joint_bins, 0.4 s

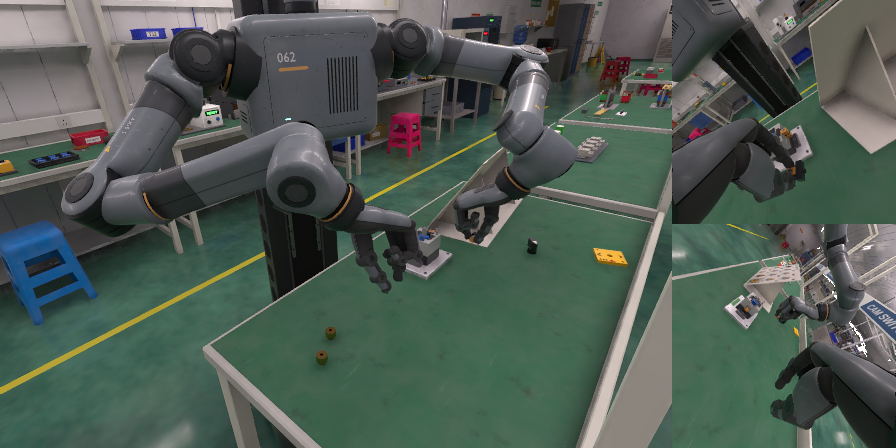R joints 22 47 -34 127 72 -66 -49, 467 -48 837, 29 13 -95, -19 98 8, 6, tips 17 31 124, 25 62 125, 6 44 75, -13 40 66. L joints 34 76 -51 123 109 -86 -101, 349 231 773, -1 0 -100, 86 51 -1, 0, tips 16 -35 124, 24 -56 125, 6 -45 64, -13 -42 57. Torso joints 583. Base. Camera 845 -308 1163, -81 37 -46, 43 90 -5

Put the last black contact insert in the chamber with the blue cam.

128 128 128 128 128 128 128 15 128 128 128 128 128 128 128 128 128 128 128 128 125 133 125 175 119 170 199 0 128 128 128 128 128 128 128 128 128 128 128 128 128 128 128 128
